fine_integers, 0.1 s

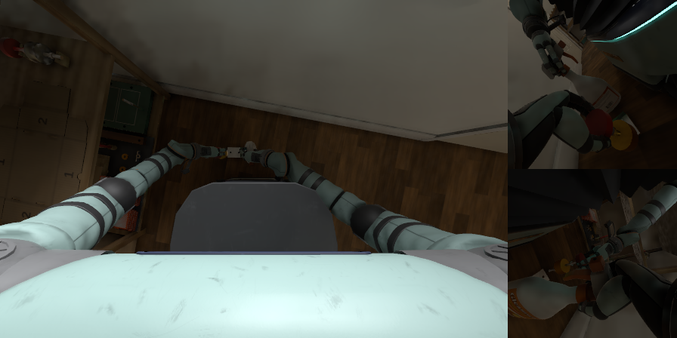R 347 14 254, 39 10 -92, -2 99 10, 24, tips 10 20 104, 19 58 106, 2 56 104. L 345 166 176, 7 -10 -99, -9 99 -11, 44, tips 13 -11 104, 18 -68 105, 4 -67 105. Base. Head 0 62. Camera 285 1 1034, -1 0 -100, 0 -100 0
34660,1428,25386,52,27369,1451,2415,1029,1997,10409,1903,5769,10556,193,5576,10438,34528,16588,17605,-1505,30694,-1633,4374,1322,-1123,10440,1753,-6770,10538,353,-6743,10501,0,0,0,-3,10820

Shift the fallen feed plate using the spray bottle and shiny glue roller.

34703,1435,24912,57,27345,1414,890,1371,5149,9135,1729,3580,9755,289,4577,9974,34568,16608,17188,-1379,30704,-1614,2860,1564,-4912,9149,1658,-4441,10032,508,-5331,10105,15,-4,1,-6,10814
